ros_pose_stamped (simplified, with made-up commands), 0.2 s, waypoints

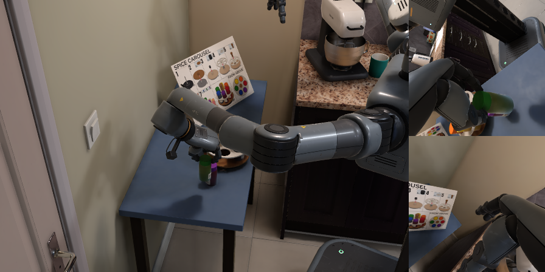R 532 -220 423, 0 0 -100, 64 -77 0, 96, tips 17 -13 122, 29 106 123, 6 107 125, -18 107 121. L 519 277 149, 22 -30 -93, 81 59 0, 16, tips 15 -24 123, 25 -68 125, 6 -44 67, -13 -40 59. Camera -72 1255 1059, 42 -69 -59, -86 -51 -1
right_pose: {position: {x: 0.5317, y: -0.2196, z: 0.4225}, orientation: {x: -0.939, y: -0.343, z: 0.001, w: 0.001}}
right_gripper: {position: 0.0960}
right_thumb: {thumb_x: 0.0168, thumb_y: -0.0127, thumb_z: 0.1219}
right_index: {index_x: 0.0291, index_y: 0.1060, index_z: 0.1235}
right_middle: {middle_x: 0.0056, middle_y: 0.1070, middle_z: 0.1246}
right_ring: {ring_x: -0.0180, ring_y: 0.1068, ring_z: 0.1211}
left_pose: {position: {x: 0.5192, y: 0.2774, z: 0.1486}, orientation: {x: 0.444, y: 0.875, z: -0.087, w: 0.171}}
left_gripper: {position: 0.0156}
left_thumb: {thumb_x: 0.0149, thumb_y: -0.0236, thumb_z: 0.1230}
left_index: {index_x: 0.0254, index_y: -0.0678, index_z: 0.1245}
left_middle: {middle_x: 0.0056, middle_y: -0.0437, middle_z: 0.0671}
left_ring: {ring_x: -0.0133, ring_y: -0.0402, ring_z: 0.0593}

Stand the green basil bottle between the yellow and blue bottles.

right_pose: {position: {x: 0.5315, y: -0.2205, z: 0.4223}, orientation: {x: -0.940, y: -0.341, z: 0.001, w: 0.002}}
left_pose: {position: {x: 0.5285, y: 0.2071, z: 0.2027}, orientation: {x: 0.482, y: 0.855, z: -0.094, w: 0.167}}
left_gripper: {position: 0.0015}
left_thumb: {thumb_x: 0.0199, thumb_y: -0.0426, thumb_z: 0.1180}
left_index: {index_x: 0.0234, index_y: -0.0495, index_z: 0.1185}
left_middle: {middle_x: 0.0056, middle_y: -0.0447, middle_z: 0.0636}
left_ring: {ring_x: -0.0132, ring_y: -0.0406, ring_z: 0.0582}
